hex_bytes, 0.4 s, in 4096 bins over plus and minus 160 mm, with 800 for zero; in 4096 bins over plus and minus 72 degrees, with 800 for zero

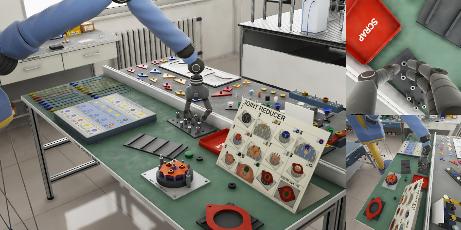R 75 821 1752, 0 100 -1, -98 1 17, 15, tips 0 -19 177, 15 18 178, -15 19 178. Base. Camera 905, -2 41 91, 100 6 0

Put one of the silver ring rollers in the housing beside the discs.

7F88048727FE7FB802E60800800800800800800800800800800800800
